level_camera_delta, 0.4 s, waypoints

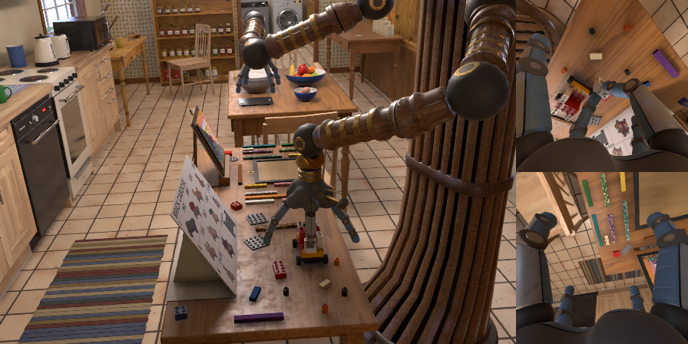R -19 524 2236, 0 100 0, -83 0 -56, 195, tips 0 -110 179, 109 0 179, 0 109 179, -109 0 179. L 111 694 1154, 0 100 0, -5 0 -100, 10, tips 0 15 179, 121 0 175, 0 -15 178, -116 0 177. Base. Camera 1598, -2 39 92, 100 4 0

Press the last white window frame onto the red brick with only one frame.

R500500500t500500500i500500500m500500500r500500500 L497497520501534500490t500486491i500500500m500517490r500500500 B500500500
